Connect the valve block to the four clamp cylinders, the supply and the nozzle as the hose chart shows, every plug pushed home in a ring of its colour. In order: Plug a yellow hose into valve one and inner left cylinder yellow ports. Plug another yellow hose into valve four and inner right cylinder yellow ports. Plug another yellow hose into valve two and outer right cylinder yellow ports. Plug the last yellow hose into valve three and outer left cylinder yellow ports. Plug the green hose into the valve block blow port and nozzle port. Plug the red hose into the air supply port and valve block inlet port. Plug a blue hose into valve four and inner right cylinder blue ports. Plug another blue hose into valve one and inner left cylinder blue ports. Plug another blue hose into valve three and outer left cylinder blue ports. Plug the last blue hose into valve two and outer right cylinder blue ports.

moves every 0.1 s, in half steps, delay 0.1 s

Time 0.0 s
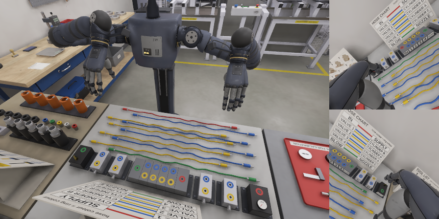C544 R433590378500600500477500403096t515488623i521606624m504606625r487607622l472604602e369564438 L552606372500600500523500597096t515512623i521394624m504394625r487393622l472396602e601604444

hold
B500500502
B500500507
B500500515
B500500523
B500500529
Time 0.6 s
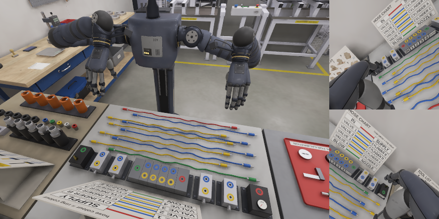C544 R438590376500600500480500402096t515488623i521606624m504606625r487607622l472604602e372564434 L557606375500600500519500598096t515512623i521394624m504394625r487393622l472396602e604604449

L503500502 B500500536
R503500500 B500500542
B500500549
B500500554
L502500501 B500500560
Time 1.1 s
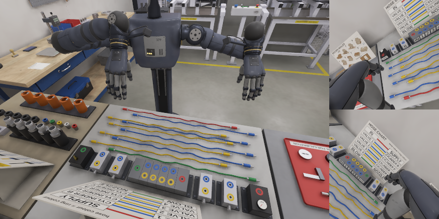C544 R460590372500600500497500400096t515488623i521606624m504606625r487607622l472604602e386564417 L578606391500600500503500600096t515512623i521394624m504394625r487393622l472396602e611604471

B500500565
B500500569
R502498501 B500500573
B500500576
L502500501 B500500579
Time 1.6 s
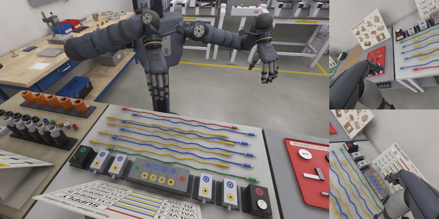C544 R500590373500600500527500404096t515488623i521606624m504606625r487607622l472604602e412564396 L607606425500600500473500596096t515512623i521394624m504394625r487393622l472396602e615605508

B500500581
B500500583
L499498502 B500500583
R499500502 B500500584
B500500584
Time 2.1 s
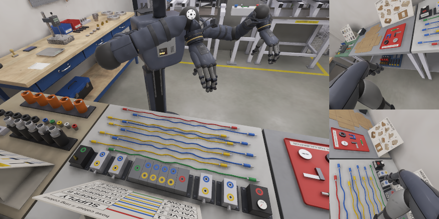C544 R537590385500600500553500415096t515488623i521606624m504606625r487607622l472604602e449564381 L625606465500600500447500585096t515512623i521394624m504394625r487393622l472396602e608605551

B500500583
B500500580
B500500578
B500500576
B500500572
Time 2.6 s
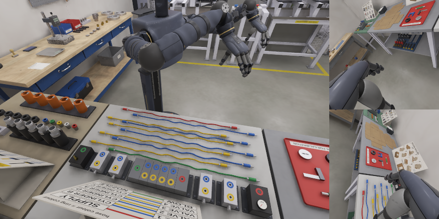C544 R570590408500600500576500435096t515488623i521606624m504606625r487607622l472604602e488564379 L630606511500600500424500565096t515512623i521394624m504394625r487393622l472396602e588605588

B500500568
L498500499 B500500563
B500500558
B500500552
B500500546
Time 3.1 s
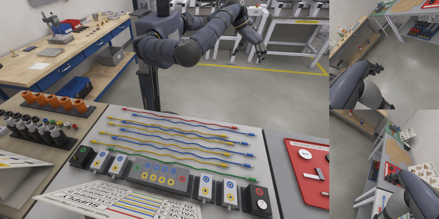C544 R590590432500600500589500454096t515488623i521606624m504606625r487607622l472604602e517564385 L624606547500600500411500546096t515512623i521394624m504394625r487393622l472396602e566605611

B500500540
R500500497 L500500497 B500500534
R498500496 B500500527
B500500519
L500498497 B500500512
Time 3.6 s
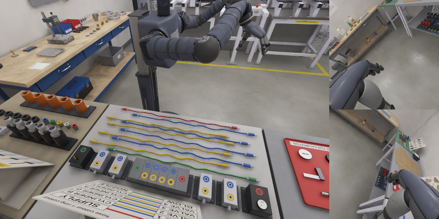C544 R598590447500600500594500465096t515488623i521606624m504606625r487607622l472604602e531564390 L618606564500600500406500535096t515512623i521394624m504394625r487393622l472396602e553605621

hold
R500500497 B507500501
L501500498 B519500500
B533500500
B545500499
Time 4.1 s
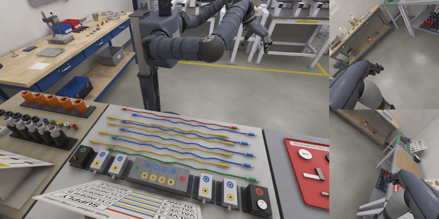C544 R604589445501600500594499466096t515488623i521606624m504606625r487607622l472604602e539564388 L624605562501600500406501534096t515512623i521394624m504394625r487393622l472396602e559604619

B554500499
B558500499
B559500499
B557500499
B550500499
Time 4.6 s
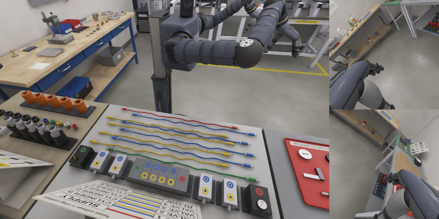C544 R634590433500600500594500465096t515488623i521606624m504606625r487607622l472604602e567564377 L654606551500600500406500534096t515512623i521394624m504394625r487393622l472396602e588604608

B540500500
B527500500
B513500500
B503500497
B499500492
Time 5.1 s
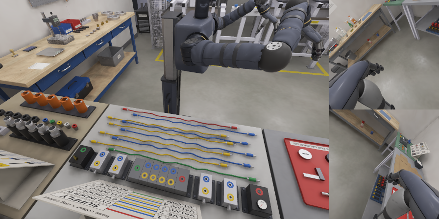C544 R646590429500600500594500465096t515488623i521606624m504606625r487607622l472604602e579564373 L666606546500600500406500535096t515512623i521394624m504394625r487393622l472396602e600604604

B499500484
B500500476
R504502495 B501500468
L501500496 B501500462
B501500456
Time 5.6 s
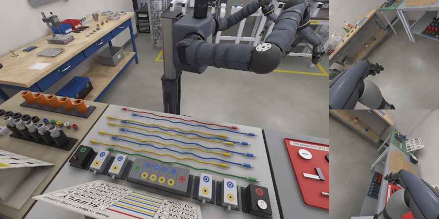C544 R639590415500600500589500455096t515488623i521606624m504606625r487607622l472604602e567564368 L672606529500600500411500545096t515512623i521394624m504394625r487393622l472396602e612604596

R496498499 B501500450
B502500444
L502500497 B502500439
B502500434
B502500430
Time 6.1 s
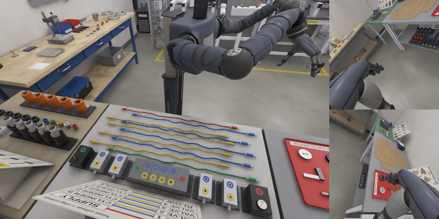C544 R622590393500600500578500438096t515488623i521606624m504606625r487607622l472604602e541564361 L678606498500600500422500562096t515512623i521394624m504394625r487393622l472396602e634604574

R496500499 B502500426
B502500423
L498498499 B502500420
B502500418
B502500416
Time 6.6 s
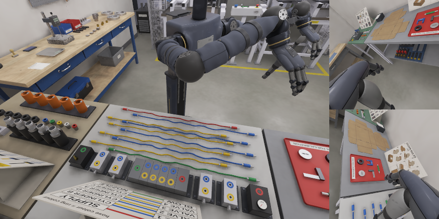C544 R591590368500600500557500418096t515488623i521606624m504606625r487607622l472604602e504564361 L676606452500600500443500582096t515512623i521394624m504394625r487393622l472396602e655604538

B502500416
B502500416
B502500417
B503500418
B503500420
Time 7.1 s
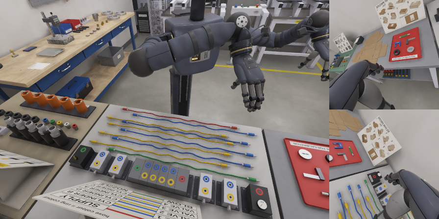C544 R551590353500600500528500404096t515488623i521606624m504606625r487607622l472604602e466564373 L658606407500600500472500596096t515512623i521394624m504394625r487393622l472396602e665604494

B502500422
B502500425
B502500429
B502500434
B501500439
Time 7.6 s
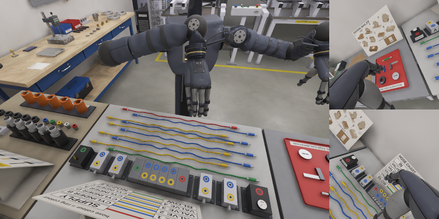C544 R514590350500600500501500400096t515488623i521606624m504606625r487607622l472604602e438564393 L631606373500600500499500600096t515512623i521394624m504394625r487393622l472396602e663604455

L502500501 B501500445
R502498501 B502500450
L500500503 B502500456
B501500463
B501500470
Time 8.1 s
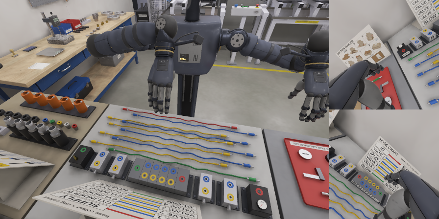C544 R490590354500600500482500402096t515488623i521606624m504606625r487607622l472604602e423564410 L609606355500600500517500598096t515512623i521394624m504394625r487393622l472396602e655604430

R502500501 B501500477
R503500500 L503500502 B500500484
R503500500 B500500491
hold
hold
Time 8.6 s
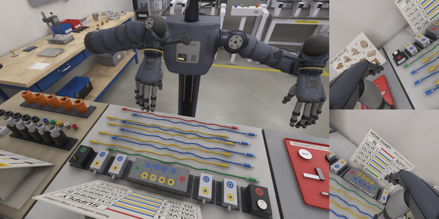C544 R483590356500600500477500403096t515488623i521606624m504606625r487607622l472604602e419564415 L603606351500600500523500597096t515512623i521394624m504394625r487393622l472396602e652604423

hold
R500500500
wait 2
R500496500 L500496500
R500484500e500484500 L500484500e500484500
R500466500e500466500 L500466500e500468500
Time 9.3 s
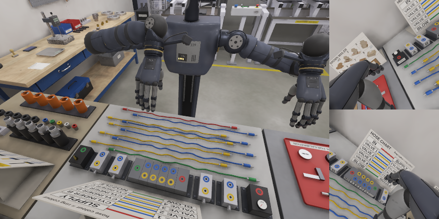C544 R484589356500600500477500403096t515488623i521606624m504606625r487607622l472604602e420563415 L603606351500600500523500597096t515512623i521394624m504394625r487393622l472396602e652603423

R499454502e500456500 L499454502e500456500
R500452503e500454500 L499452502e501452498
R499456502e500456500 L500454500e500454500
R500466500e498462499 L500466500e499466502
R500484500 L500482500
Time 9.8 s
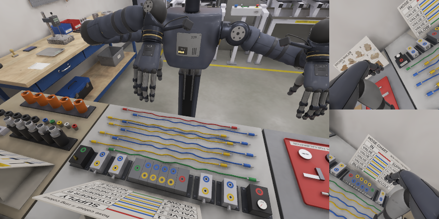C544 R484577356500600500477500403096t515488623i521606624m504606625r487607622l472604602e420551415 L603593351500600500523500597096t515512623i521394624m504394625r487393622l472396602e652591423

L500496500
hold
hold
R500498500
hold
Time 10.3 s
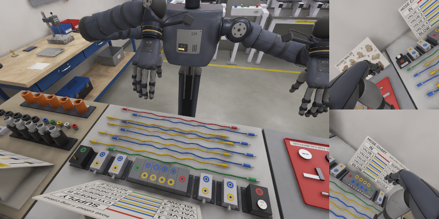C544 R484576356500600500477500403096t515488623i521606624m504606625r487607622l472604602e419550415 L603592351500600500523500597096t515512623i521394624m504394625r487393622l472396602e652590423

Li499500500m500504500
Li498500500m500524497r500516501l500505502
Li496500500m501550480r500543492l502529507
Li495500500m502553456r502561465l506557491
Lm502532458r503546448l507557463
Lm501511476l504530455
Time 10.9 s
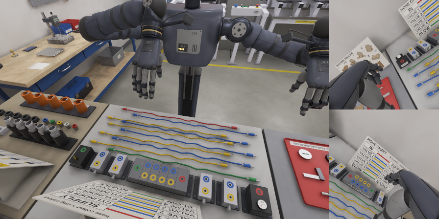C544 R484576356500600500477500403096t515488623i521606624m504606625r487607622l472604602e419550415 L603592351500600500523500597072t515512623i516396624m506454585r489458587l478455592e652590423

Lm500502493r501503482l500506469
Lm500501495l500500491
Lr500499496l501500496
Ri499500500m500496500
Ri497500500m500476497r500484501l500495502 Lr500500498
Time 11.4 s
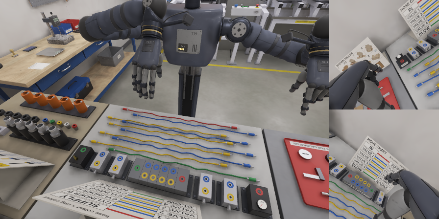C544 R484576356500600500477500403096t515488623i521606624m504605625r487607622l472604602e419550415 L603592351500600500523500597071t515512623i515396624m506456575r490460567l479461561e652590423

Ri496500500m501450480r500456492l502471507 Lr500500499
Ri495500500m502446456r502439465l506443491
Rm502468458r503455448l507443463
Rm501489476l504470455
Rm500498493l500494469
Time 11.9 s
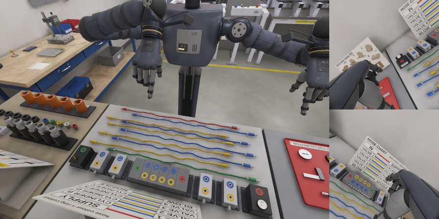C544 R484576356500600500477500403072t515488623i515605624m506545581r490540578l479539581e419550415 L603592351500600500523500597071t515512623i515396624m506456575r490460566l479461560e652590423

Rm500499495l500500491
Rr500500496l501500496
hold
hold
hold
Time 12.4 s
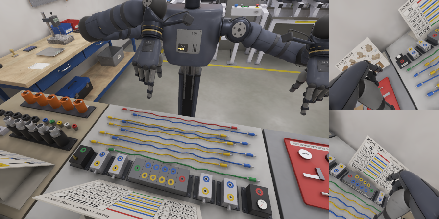C544 R484576356500600500477500403072t515488623i515605624m506544575r490540567l479539560e419550415 L603592351500600500523500597071t515512623i515396624m506456575r490460566l479461560e652590423

hold
L501506498
L503516492501498498500e495510496
L504530485502496494500e488520489
L504544478502494491500e484530488
L504560475504492488500e478538483
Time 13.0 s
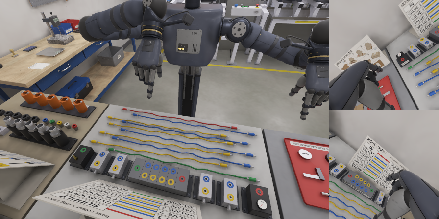C544 R484576356500600500477500403072t515488623i515605624m506544575r490540567l479539560e419550415 L604599348504600501520498598071t515512623i515396624m506456575r490460566l479461560e650595422

L500572473504492485500e473546482
L494582471503494482500e464552478
L486590472506494479500e458560479
L478594473505494474500e449562475
L465592477503496472500e442562474
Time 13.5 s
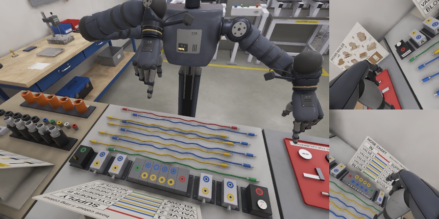C544 R484576356500600500477500403072t515488623i515605624m506544575r490540567l479539560e419550415 L602622340521597507512490599071t515512623i515396624m506456575r490460566l479461560e639610416

L452586481503500470500e435562474
L439580485499502467500e429560475
L430568487495504466500e422556477
L420554493492508467500e420550480
L414538498491508468500e420544480
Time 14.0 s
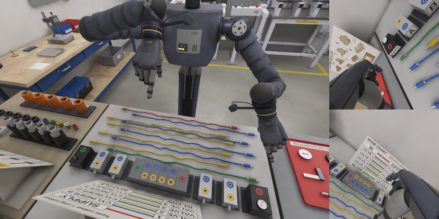C544 R484576356500600500477500403072t515488623i515605624m506544575r490540567l479539560e419550415 L584642336552586504512488599071t515512623i515396624m506456575r490460566l479461560e619625409

L412524502487510470500e420538483
L412512504484510471500e424530488
L414500508484510475500e428524489
L420492510483508480500e434520491
L429488512483508482500e443514493
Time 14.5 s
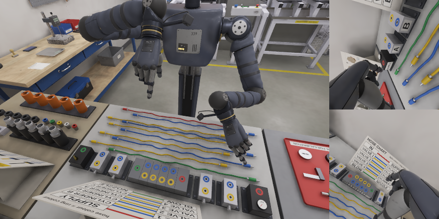C544 R484576356500600500477500403072t515488623i515605624m506544575r490540567l479539560e419550415 L563643337569572489518498598071t515512623i515396624m506456575r490460566l479461560e599633406

L442486511486506485500e454508495
L456488509490504490500e464506498
L470492507492504494500e476504499
L485496504
L496498502
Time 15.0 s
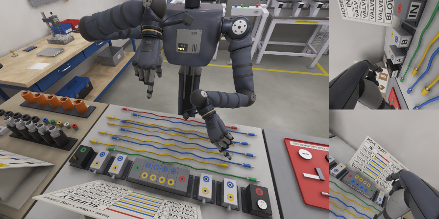C544 R484576356500600500477500403072t515488623i515605624m506544575r490540567l479539560e419550415 L552640339574564480522505597071t515512623i515396624m506456575r490460566l479461560e591635405

hold
hold
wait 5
R504502501500500497500
R512504501500498493500
R520508500504498485500
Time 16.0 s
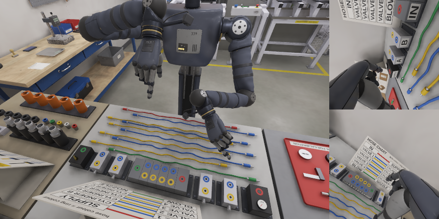C544 R484576356502600500477500403072t515488623i515605624m506544575r490540567l479539560e419551415 L553640339574564480522505597071t515512623i515396624m506456575r490460566l479461560e591635405

R530512500504498478500e496514499
R539514501503496472500e496518499
R546514505505496464500e492524501
R554514508508498456500e493530500
R560508510510498450500e493534500
